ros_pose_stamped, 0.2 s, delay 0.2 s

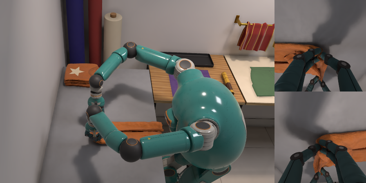R 546 -96 53, -2 21 -98, -100 -2 1, 0, tips 0 -8 146, 12 5 147, -12 5 147. L 547 37 55, 0 -20 -98, 100 1 0, 0, tips 0 8 146, 12 -5 147, -12 -5 147. Base. Camera 484 1099 1290, -9 -76 -65, -100 5 9
right_pose: {position: {x: 0.5465, y: -0.0964, z: 0.0535}, orientation: {x: -0.709, y: 0.697, z: 0.079, w: 0.068}}
right_gripper: {position: 0.0000}
right_thumb: {thumb_x: 0.0000, thumb_y: -0.0079, thumb_z: 0.1456}
right_index: {index_x: 0.0115, index_y: 0.0046, index_z: 0.1471}
right_middle: {middle_x: -0.0115, middle_y: 0.0052, middle_z: 0.1467}
left_pose: {position: {x: 0.5470, y: 0.0365, z: 0.0550}, orientation: {x: 0.700, y: 0.706, z: -0.074, w: 0.071}}
left_gripper: {position: 0.0000}
left_thumb: {thumb_x: 0.0000, thumb_y: 0.0078, thumb_z: 0.1455}
left_index: {index_x: 0.0115, index_y: -0.0049, index_z: 0.1475}
left_middle: {middle_x: -0.0115, middle_y: -0.0050, middle_z: 0.1471}
base: {forward: 0.0000, left: 0.0000, turn_left: 0.000}

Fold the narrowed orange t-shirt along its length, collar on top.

right_pose: {position: {x: 0.5294, y: -0.0974, z: 0.0858}, orientation: {x: -0.714, y: 0.685, z: 0.002, w: 0.147}}
right_gripper: {position: 0.0005}
right_thumb: {thumb_x: 0.0000, thumb_y: 0.0084, thumb_z: 0.1375}
right_index: {index_x: 0.0115, index_y: -0.0085, index_z: 0.1410}
right_middle: {middle_x: -0.0115, middle_y: -0.0069, middle_z: 0.1407}
left_pose: {position: {x: 0.5291, y: 0.0351, z: 0.0868}, orientation: {x: 0.704, y: 0.695, z: 0.003, w: 0.146}}
left_thumb: {thumb_x: 0.0000, thumb_y: -0.0083, thumb_z: 0.1374}
left_index: {index_x: 0.0115, index_y: 0.0093, index_z: 0.1403}
left_middle: {middle_x: -0.0115, middle_y: 0.0073, middle_z: 0.1410}
base: {forward: -0.0001, left: 0.0000, turn_left: 0.000}
